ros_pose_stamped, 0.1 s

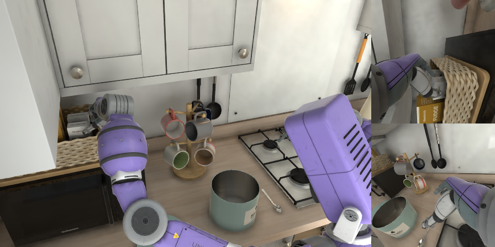R 516 -155 220, -15 72 -68, 98 20 -1, 59, tips 15 -4 124, 15 98 126, 6 43 74, -10 40 66. L 627 534 387, 35 68 -65, -91 40 -8, 29, tips 15 -16 125, 15 -77 125, 6 -44 74, -10 -40 66. Camera -214 497 877, 81 -27 -53, -32 -95 0
right_pose: {position: {x: 0.5158, y: -0.1546, z: 0.2201}, orientation: {x: -0.580, y: -0.710, z: -0.251, w: 0.312}}
right_gripper: {position: 0.0595}
right_thumb: {thumb_x: 0.0152, thumb_y: -0.0040, thumb_z: 0.1244}
right_index: {index_x: 0.0148, index_y: 0.0975, index_z: 0.1258}
right_middle: {middle_x: 0.0058, middle_y: 0.0435, middle_z: 0.0742}
right_ring: {ring_x: -0.0098, ring_y: 0.0403, ring_z: 0.0658}
left_pose: {position: {x: 0.6267, y: 0.5339, z: 0.3869}, orientation: {x: -0.510, y: 0.751, z: 0.199, w: 0.370}}
left_gripper: {position: 0.0292}
left_thumb: {thumb_x: 0.0154, thumb_y: -0.0161, thumb_z: 0.1247}
left_index: {index_x: 0.0155, index_y: -0.0768, index_z: 0.1254}
left_middle: {middle_x: 0.0063, middle_y: -0.0439, middle_z: 0.0744}
left_ring: {ring_x: -0.0100, ring_y: -0.0404, ring_z: 0.0659}

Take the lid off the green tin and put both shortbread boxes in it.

right_pose: {position: {x: 0.5157, y: -0.1546, z: 0.2200}, orientation: {x: -0.580, y: -0.710, z: -0.251, w: 0.312}}
right_gripper: {position: 0.0592}
right_thumb: {thumb_x: 0.0151, thumb_y: -0.0042, thumb_z: 0.1245}
right_index: {index_x: 0.0153, index_y: 0.0972, index_z: 0.1257}
right_ring: {ring_x: -0.0098, ring_y: 0.0402, ring_z: 0.0659}
left_pose: {position: {x: 0.6302, y: 0.5412, z: 0.3839}, orientation: {x: -0.510, y: 0.751, z: 0.198, w: 0.369}}
left_gripper: {position: 0.0291}
left_thumb: {thumb_x: 0.0153, thumb_y: -0.0162, thumb_z: 0.1247}
left_index: {index_x: 0.0155, index_y: -0.0776, index_z: 0.1260}
left_middle: {middle_x: 0.0063, middle_y: -0.0440, middle_z: 0.0744}
left_ring: {ring_x: -0.0100, ring_y: -0.0402, ring_z: 0.0663}
